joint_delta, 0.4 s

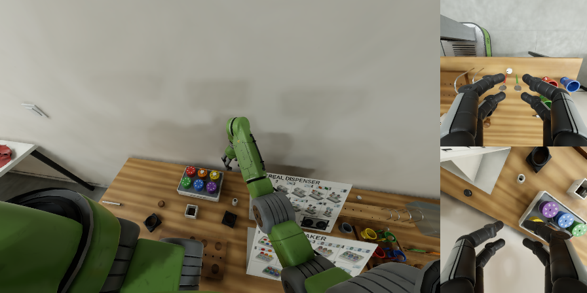R joints -25 9 61 39 127 138 31, 533 13 244, 0 0 -100, -53 85 0, 32, tips 18 -24 147, 18 24 147, -18 24 147, -18 -24 146. L joints 96 -36 67 75 130 136 -58, 47 520 165, 1 0 -100, 1 100 0, 28, tips 18 22 147, 18 -22 147, -18 -22 146, -18 22 146. Torso joints 820. Base. Camera 108 14 882, 63 10 -77, 16 -99 0

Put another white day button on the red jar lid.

R500501499500500499500501t500500500i500501500m500500500r500500500 L523555392485569384565499t500500500i500500500m500500500r500500500 B500500500
